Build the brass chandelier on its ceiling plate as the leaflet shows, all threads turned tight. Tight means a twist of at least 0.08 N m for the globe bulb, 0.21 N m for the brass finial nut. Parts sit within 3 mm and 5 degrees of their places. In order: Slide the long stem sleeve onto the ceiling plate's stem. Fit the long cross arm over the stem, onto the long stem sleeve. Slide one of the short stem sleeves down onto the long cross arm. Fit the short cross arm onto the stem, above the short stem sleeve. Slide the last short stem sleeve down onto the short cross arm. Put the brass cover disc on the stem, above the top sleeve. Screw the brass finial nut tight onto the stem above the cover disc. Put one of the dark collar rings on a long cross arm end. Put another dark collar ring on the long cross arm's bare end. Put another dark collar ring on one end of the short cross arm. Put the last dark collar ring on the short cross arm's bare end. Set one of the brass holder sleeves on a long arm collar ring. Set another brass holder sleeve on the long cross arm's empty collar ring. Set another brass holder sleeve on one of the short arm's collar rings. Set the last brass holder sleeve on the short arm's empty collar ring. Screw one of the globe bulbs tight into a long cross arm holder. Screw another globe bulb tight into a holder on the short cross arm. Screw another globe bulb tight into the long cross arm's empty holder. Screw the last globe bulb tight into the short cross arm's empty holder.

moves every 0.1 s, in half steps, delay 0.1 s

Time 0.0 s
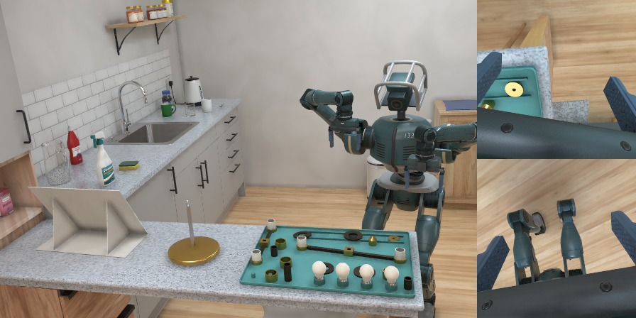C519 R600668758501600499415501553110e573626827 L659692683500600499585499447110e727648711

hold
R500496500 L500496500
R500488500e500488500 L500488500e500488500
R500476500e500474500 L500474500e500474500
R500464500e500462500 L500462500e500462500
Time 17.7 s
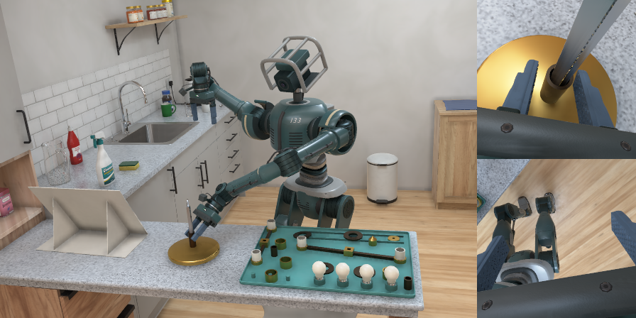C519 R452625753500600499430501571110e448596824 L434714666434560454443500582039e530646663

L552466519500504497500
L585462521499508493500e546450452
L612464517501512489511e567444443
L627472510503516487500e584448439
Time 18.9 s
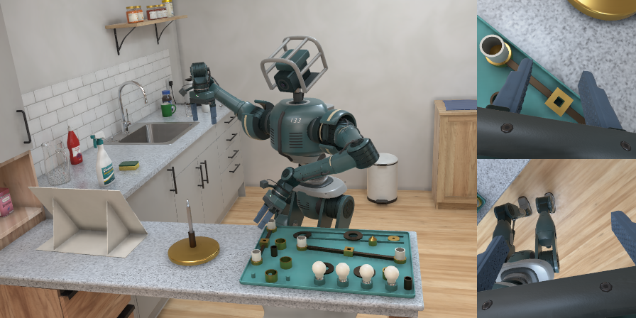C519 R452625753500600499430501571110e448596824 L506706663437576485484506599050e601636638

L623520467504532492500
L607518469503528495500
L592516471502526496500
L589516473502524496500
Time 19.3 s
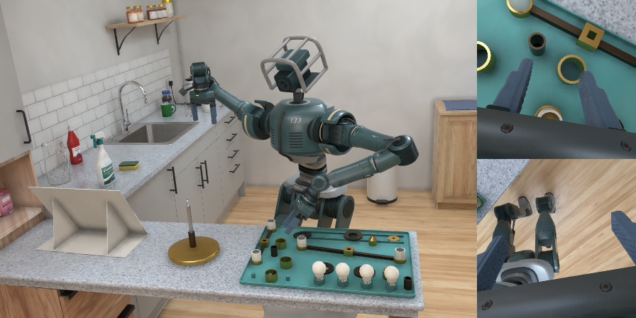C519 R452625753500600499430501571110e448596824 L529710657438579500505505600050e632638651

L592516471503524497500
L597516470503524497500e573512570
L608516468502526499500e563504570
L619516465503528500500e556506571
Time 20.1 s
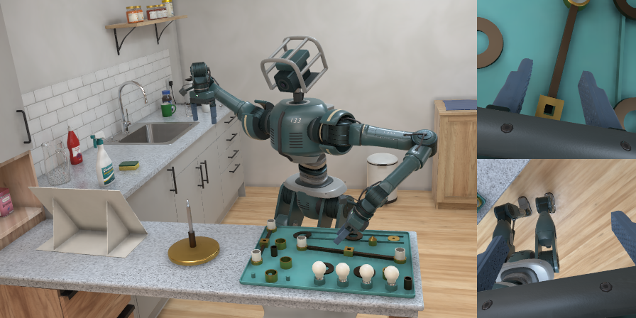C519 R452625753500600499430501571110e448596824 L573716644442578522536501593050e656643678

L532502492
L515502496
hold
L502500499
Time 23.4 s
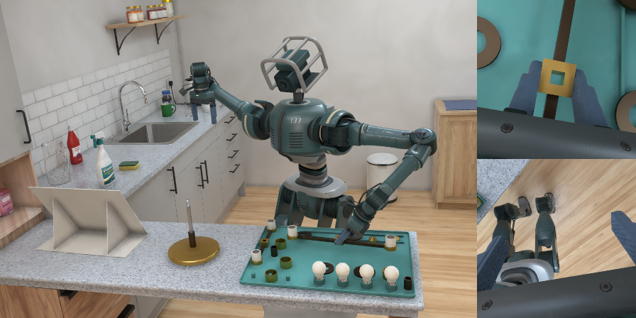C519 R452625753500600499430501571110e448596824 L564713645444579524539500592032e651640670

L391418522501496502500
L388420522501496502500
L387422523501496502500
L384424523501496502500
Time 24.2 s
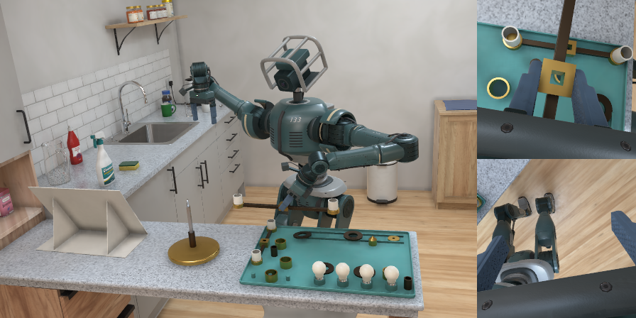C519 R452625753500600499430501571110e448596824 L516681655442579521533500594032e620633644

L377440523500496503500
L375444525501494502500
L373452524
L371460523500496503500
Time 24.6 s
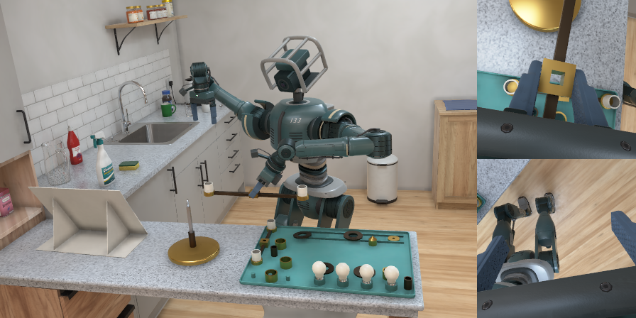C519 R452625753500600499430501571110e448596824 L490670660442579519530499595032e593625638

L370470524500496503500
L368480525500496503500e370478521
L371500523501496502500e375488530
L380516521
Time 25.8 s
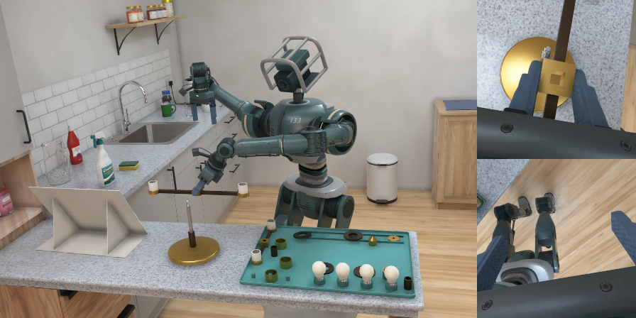C519 R452625753500600499430501571110e448596824 L445670668440578517526500597032e552624647

L480502498
L459508497
L450510499
L457510499
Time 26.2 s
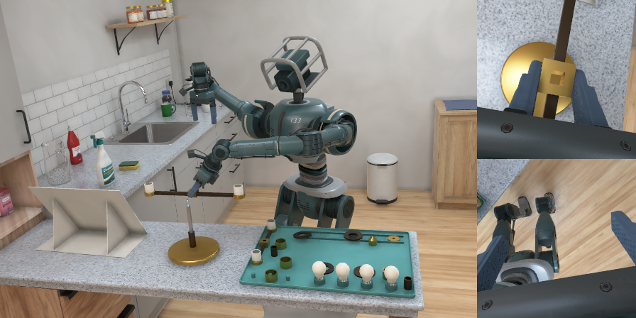C519 R452625753500600499430501571110e448596824 L438672668440579517526499596032e545626650

L475512498
L490518498
L499524498
L501530502
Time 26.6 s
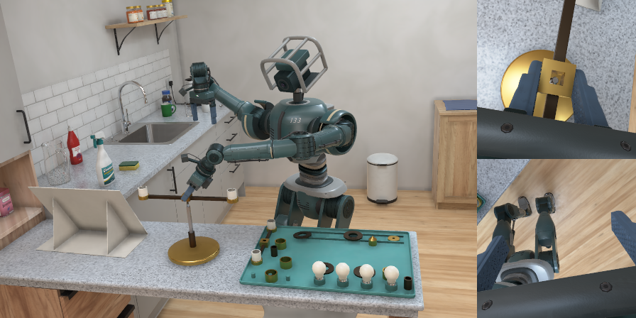C519 R452625753500600499430501571110e448596824 L434676667440578516526500597032e542629652

L501530502
L500526500
L502522499
L503516500
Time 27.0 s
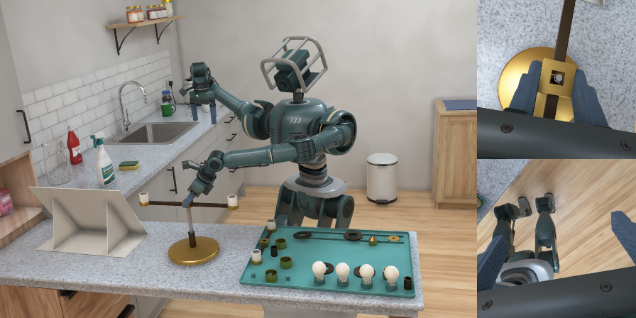C519 R452625753500600499430501571110e448596824 L434682668440578517526500597032e542632652

L502508499
hold
hold
hold
L502524499
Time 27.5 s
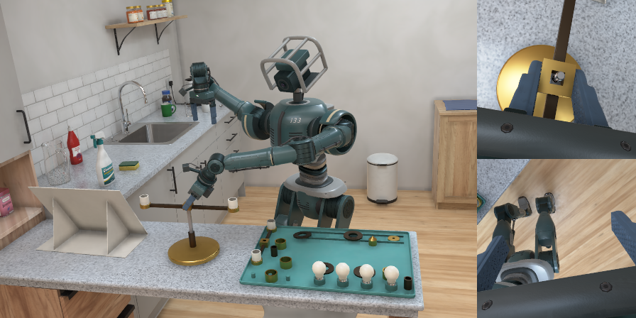C519 R452625753500600499430501571110e448596824 L435683668440578517526500596032e542633652

L502554499
L502580499
L502582499
L502574499
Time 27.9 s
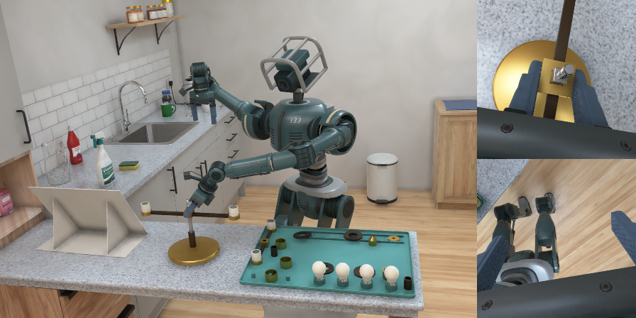C519 R452625753500600499430501571110e448596824 L435695668440578517526500596032e541640652

L500560497
L500540497
L500524497
L500510497
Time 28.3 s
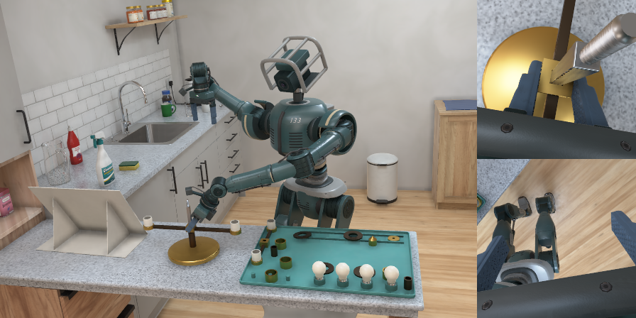C519 R452625753500600499430501571110e448596824 L435707668440578517527500596032e540646654

hold
hold
L500502497500492500500
L500502497500488500500
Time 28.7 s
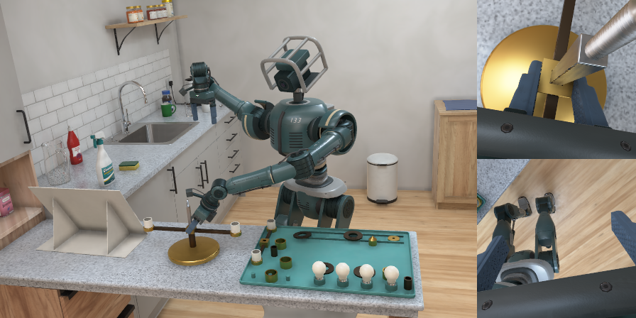C519 R452625753500600499430501571110e448596824 L435707668439578515525500597032e540646653

hold
L502500499502496499500
hold
hold
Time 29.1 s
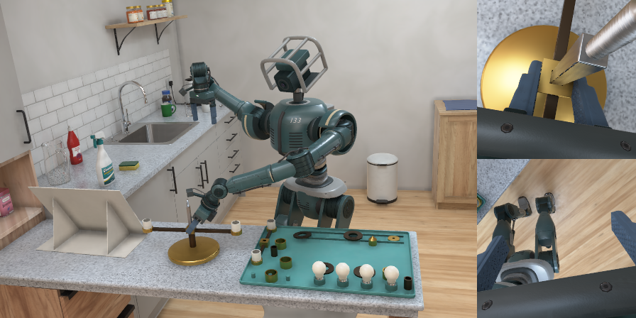C519 R452625753500600499430501571110e448596824 L435707668439578513521500598032e540644653

L502502499499502498500
hold
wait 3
L500498500500500500500
hold
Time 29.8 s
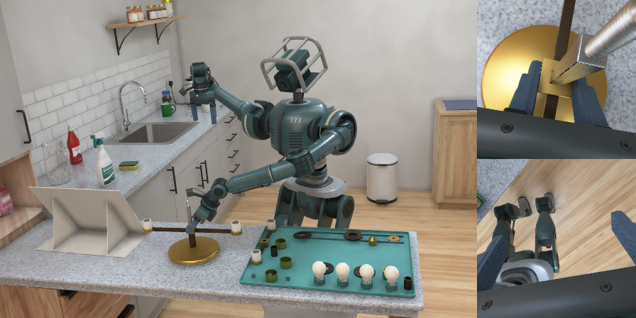C519 R452625753500600499430501571110e448596824 L435707668439578513522500598032e540644653

hold
hold
hold
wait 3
L500500500500500500514
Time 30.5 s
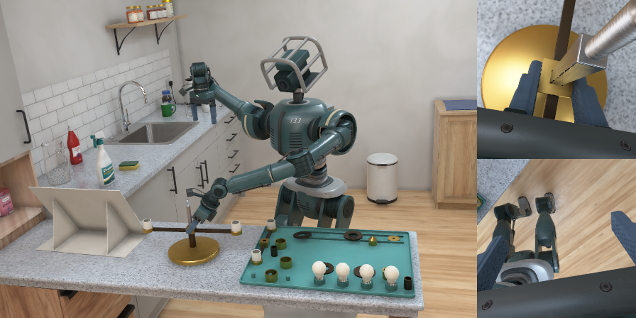C519 R452625753500600499430501571110e448596824 L435707668439578513522500598032e540644653

hold
hold
hold
L504496499
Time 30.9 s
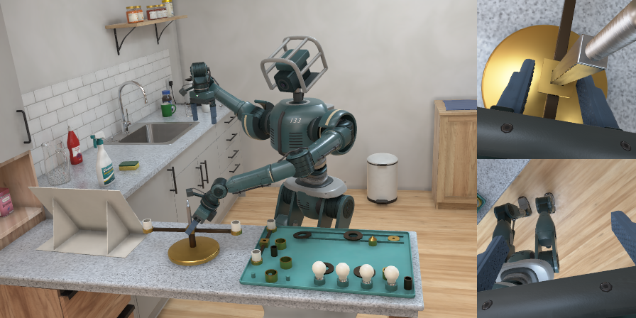C519 R452625753500600499430501571110e448596824 L435707667439578513522500598046e540644653

L520480496
L539458491500502500500
L567440484500506500500
L590432478502510499497
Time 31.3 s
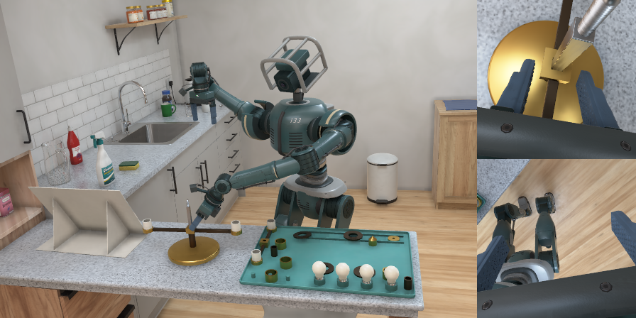C519 R452625753500600499430501571110e448596824 L443700666439578514523501597046e548639648

L609436475502512499500
L617448476502516499500
L623468474500518500500
L626490471500518500500
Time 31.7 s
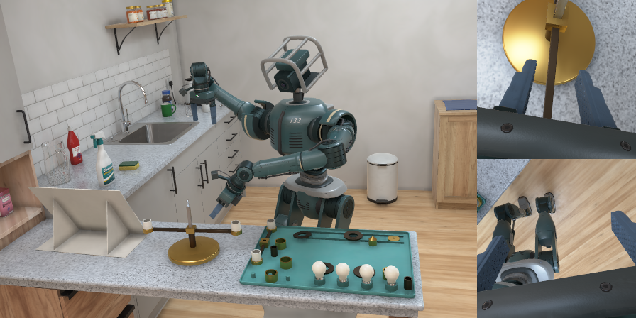C519 R452625753501600499430501571110e448596824 L466689660441578520533501594043e572634639

L625514470503520500500e619514487
L622538469503520500500
L616558472501518502500
L608572474501518502500
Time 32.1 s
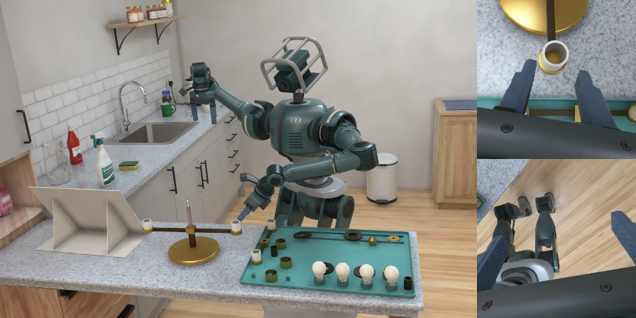C519 R452625753500600499430501571110e448596824 L492695654443578528545500589043e597639637

L595582477501516502500
L580584481500512500500
L557566487500508500500
L535544492
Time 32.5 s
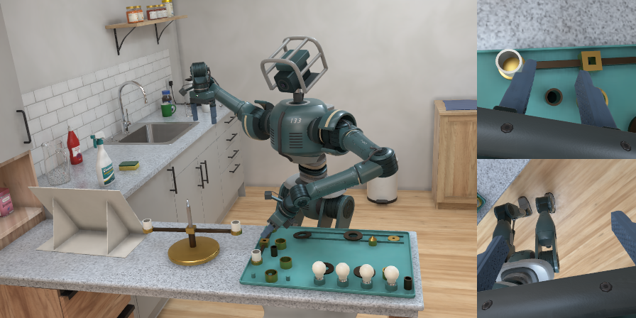C519 R452625753500600499430501571110e448596824 L509711651446577534553500585043e609645640

L516524494
L507512496
hold
hold
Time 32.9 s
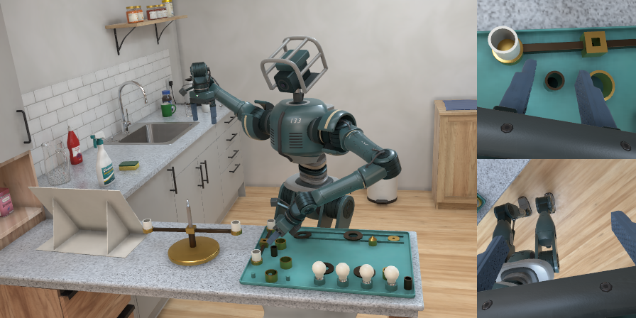C519 R452625753500600499430501571110e448596824 L511714650446577534553500585043e611646641

L500504500
L498522504500502500500
L496544508
L496554508e482514497
L498552504501500502500
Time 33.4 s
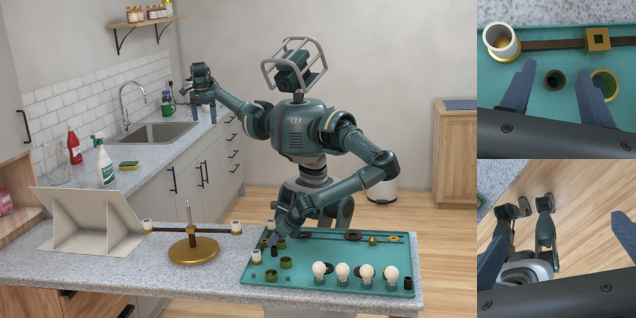C519 R452625753500600499430501571110e448596824 L511720651446577535554500584043e608649641

L500538500
L501524502
L500508500
hold
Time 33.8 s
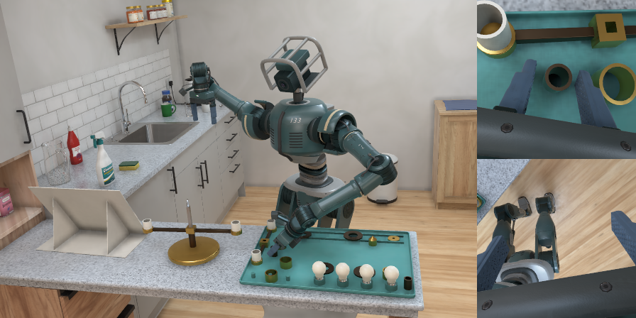C519 R452625753500600499430501571110e448596824 L511727651446576535554500584043e607651641

hold
L500500500500500500471
hold
hold
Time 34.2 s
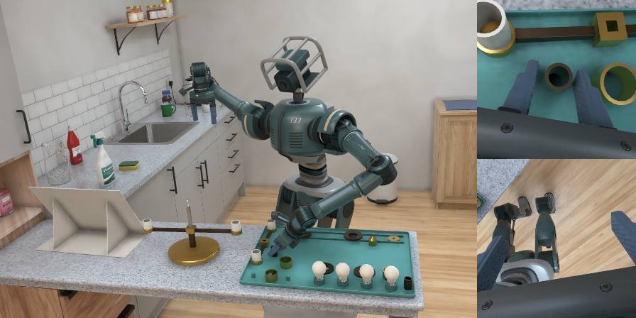C519 R452625753500600499430501571110e448596824 L511728651446576535554500584029e607651641

hold
hold
hold
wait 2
L495474491500498500500
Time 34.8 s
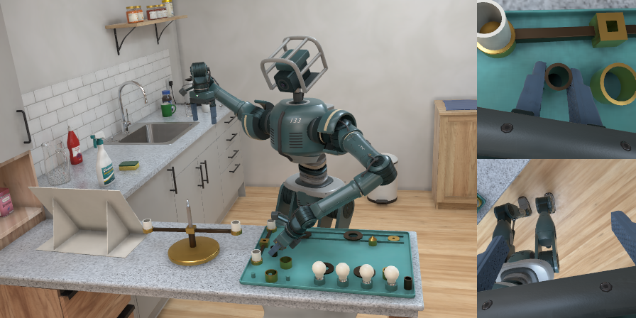C519 R452625753500600499430501571110e448596824 L511728651446576535554500584024e607651641

L486444483500494500500
L460414473500488500500
L436400472500484500500
L416396476500478500500
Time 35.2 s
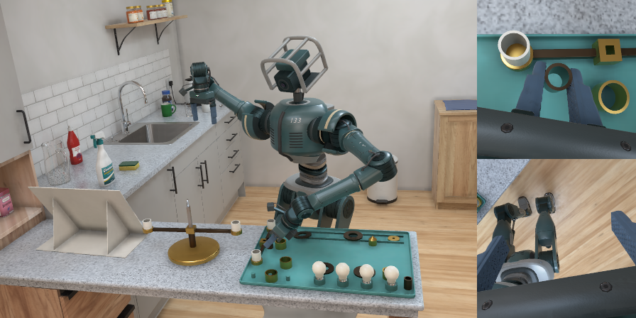C519 R452625753500600499430501571110e448596824 L503712646443576531547500588024e605646639

L405400482500472500500e439452485
L399404490500468500500e426448488
L397408497500466500500
L392414504500466500500
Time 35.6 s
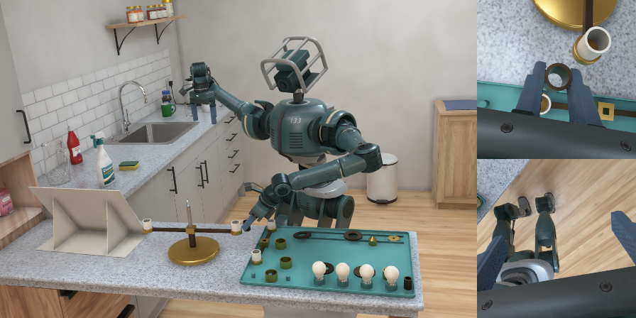C519 R452625753500600499430501571110e448596824 L482691644438576518527500596024e590636637

L391418509500466500500
L386424516500464500500
L385430524498464501500
L384438536498468501500
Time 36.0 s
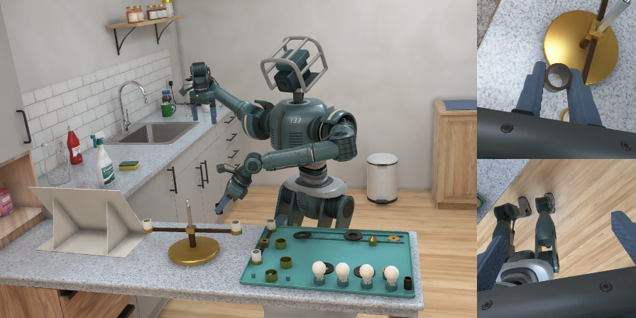C519 R452625753500600499430501571110e448596824 L458675647436576501502500600024e568625640

L386448544500470500500
L389466557501472502500
L401484566501476502500e394476569
L430502560500484500500
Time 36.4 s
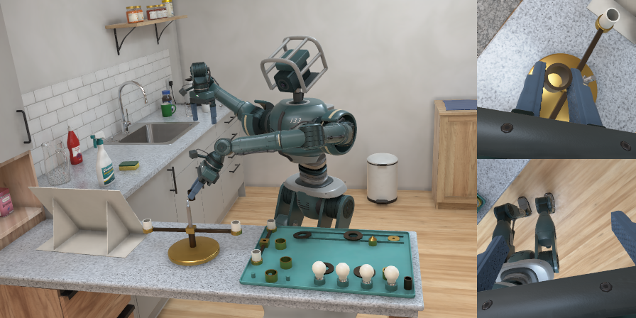C519 R452625753500600499430501571110e448596824 L436667658436576489483500599024e544618653

L459508544498490501500
L481510524
L492506512
hold
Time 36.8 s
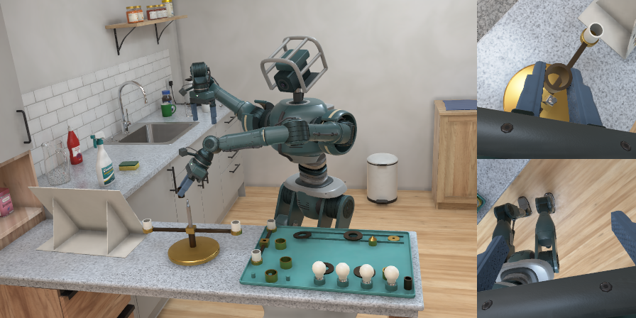C519 R452625753500600499430501571110e448596824 L430669664436576485478501598024e538618659

hold
hold
hold
L518506509
L533514515
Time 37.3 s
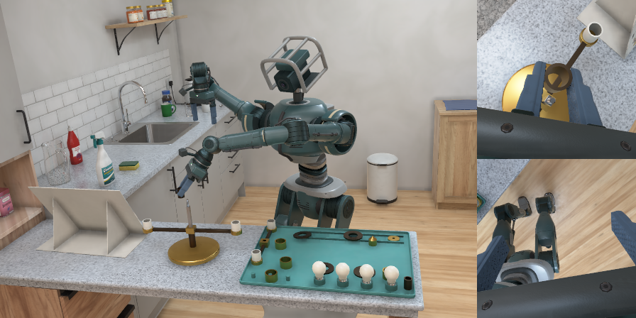C519 R452625753500600499430501571110e448596824 L430669665436576486478500598024e538617658

L527518511
L512520505
L504526502
L501532502
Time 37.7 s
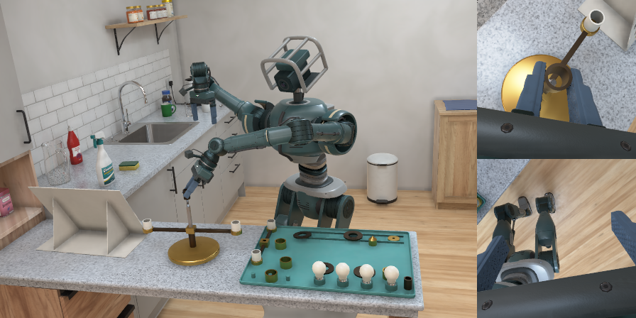C519 R452625753500600499430501571110e448596824 L434673667436576486479500598024e541618656

L502534499
L500532500
L500526500
L500520500
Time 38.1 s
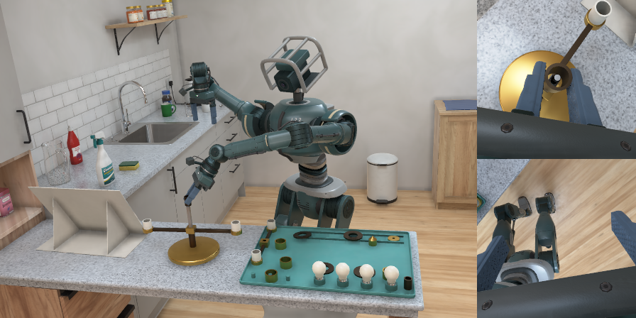C519 R452625753500600499430501571110e448596824 L434680667436576486479500598024e540621656

L500510500
hold
L500500500
hold
L500504500
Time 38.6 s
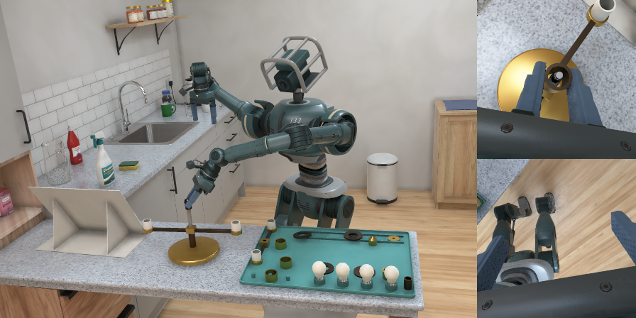C519 R452625753500600499430501571110e448596824 L434682667436576486479500598024e540621656

L500522500
L500542500
L500562500
L500568500
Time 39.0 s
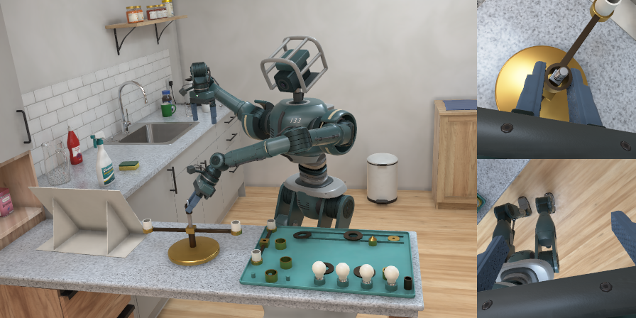C519 R452625753500600499430501571110e448596824 L434690667436576486479500598024e538626656

L501560502
L500542500e491516505
L500528500
L502518499
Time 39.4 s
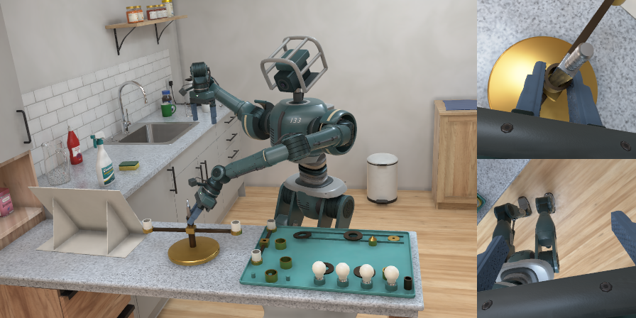C519 R452625753500600499430501571110e448596824 L434699667436576486479500598024e537630656

L502510499
L500504500
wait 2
L500500500500500500500
hold
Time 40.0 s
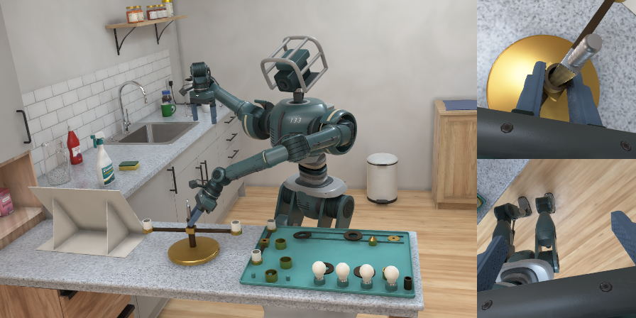C519 R452625753500600499430501571110e448596824 L435700667436576486479500598024e537631656

hold
hold
L499500498500500500515
hold
hold
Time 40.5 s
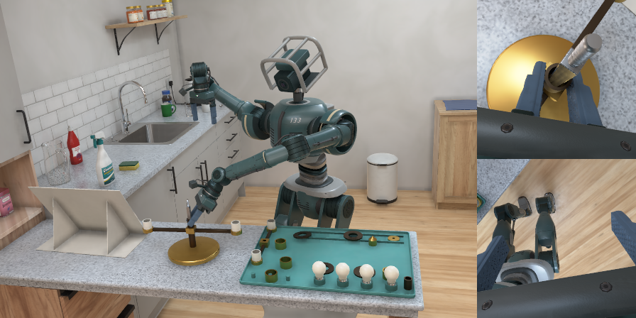C519 R452625753500600499430501571110e448596824 L434700667436576486479501598030e537631656

hold
L507494502
L522478505502500499500
L543460508500500497500
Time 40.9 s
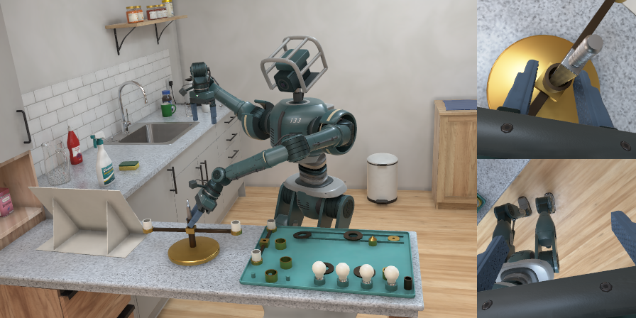C519 R452625753500600499430501571110e448596824 L435700667436576486479500598039e538629655

L569444511499506496500
L590440512499514493511
L607446510501518492500e590442462
L616462508500522490500
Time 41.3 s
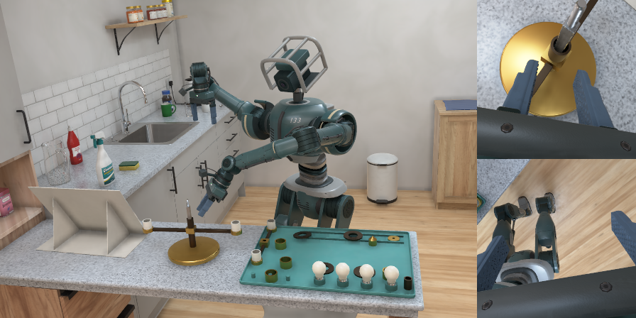C519 R452625753500600499430501571110e448596824 L451688669438578490485501599046e553618648

L623486505500524490500
L623512502500526490500
L620538497501528489500e599510473
L611558497502528490500e587522480
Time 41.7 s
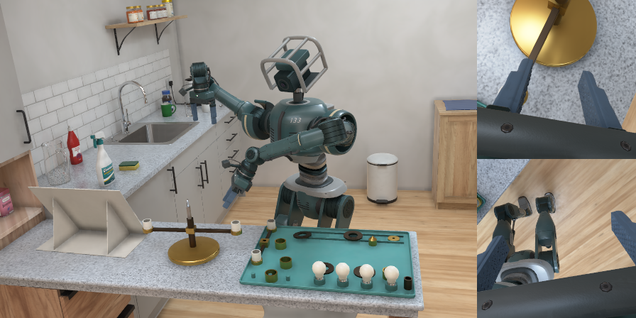C519 R452625753500600499430501571110e448596824 L476686671442581500502502600050e575616641

L601576497502526493500e581534482
L591586498502524493500e573558484
L580590496501520494500e561564489
L566582498502516496500e550566495
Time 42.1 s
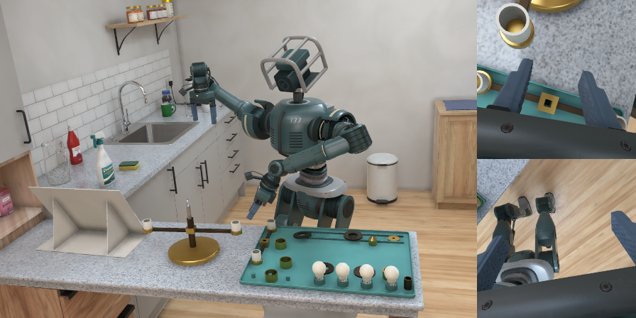C519 R452625753500600499430501571110e448596824 L497702670447584511521500598050e590627638

L545562502500510497500e539548497
L526540500500506497500e520530499
L511520501e507512499
L504508499e504502499
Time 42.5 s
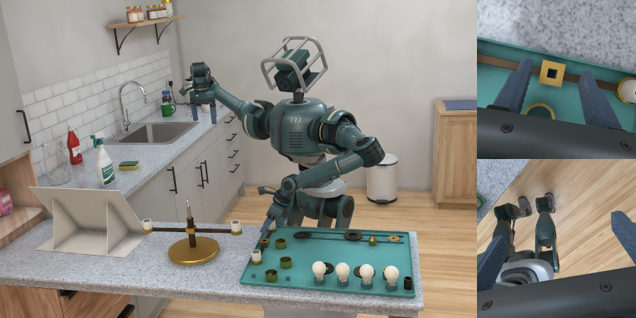C519 R452625753500600499430501571110e448596824 L505714670450585515527500596050e596634637

hold
hold
hold
L497522500498500501500
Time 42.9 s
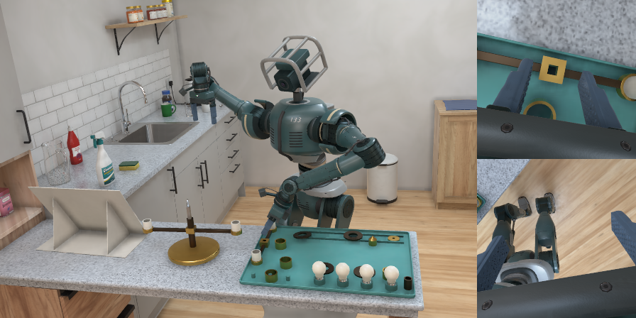C519 R452625753500600499430501571110e448596824 L505714670450585515527499596050e596634637

L496544501
L496554501
L497546500501500502500
L500532500
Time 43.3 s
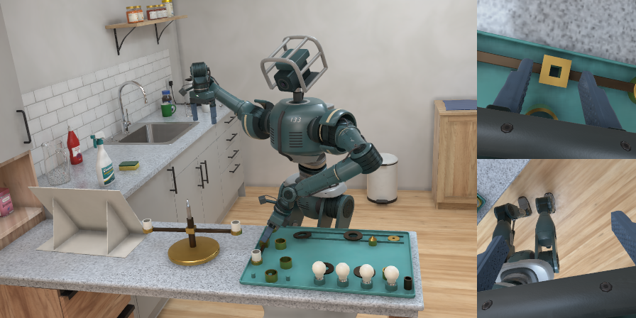C519 R452625753500600499430501571110e448596824 L505724670449585515527500596050e593640637

L500520500
hold
L500504500
hold
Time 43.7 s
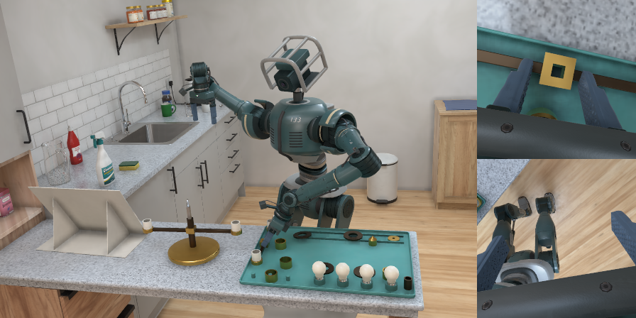C519 R452625753500600499430501571110e448596824 L505727670449585515528500596050e592642637

L500500500500500500471
L500500500
hold
hold
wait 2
